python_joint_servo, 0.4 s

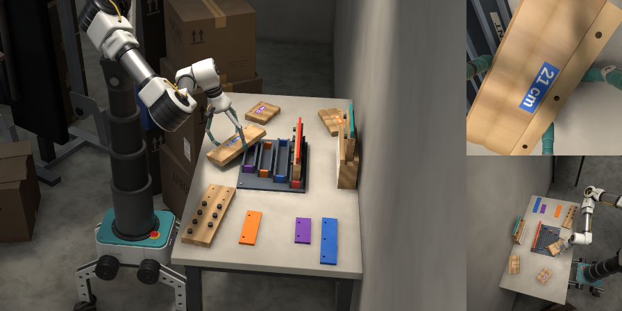R joints 57 40 -105 130 28 -83 -36, 418 -72 45, 32 0 -95, -67 71 -22, 96, tips 0 -69 199, 38 27 199, -38 28 199. Torso joints 521. Base. Camera 669 -2069 1381, -10 82 -57, 99 13 0
arm.servo_j([0.990, 0.705, -1.835, 2.262, 0.481, -1.449, -0.625])
arm.gripper.move(0.096)
arm.move_thumb(0.000, -0.069, 0.199)
arm.move_index(0.038, 0.027, 0.199)
arm.move_middle(-0.038, 0.028, 0.199)
torso.move(0.521)
base.move(0.000, 0.000, 0.000)

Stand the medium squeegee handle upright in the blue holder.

arm.servo_j([1.038, 0.720, -1.796, 2.342, 0.548, -1.513, -0.624])
arm.gripper.move(0.080)
arm.move_thumb(0.000, -0.050, 0.199)
arm.move_index(0.029, 0.016, 0.197)
arm.move_middle(-0.029, 0.017, 0.197)
